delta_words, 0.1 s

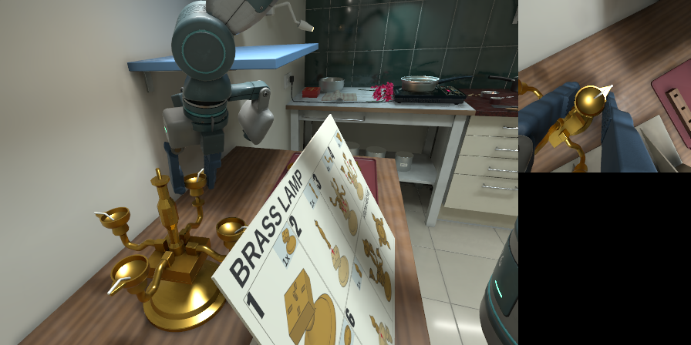R -112 240 454, -17 94 29, 90 4 43, 41. Base. Camera 412, -2 45 89, 100 5 0

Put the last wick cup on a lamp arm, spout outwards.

R left 1 down 9 away 1 tipaway 0 close 10 B500500500
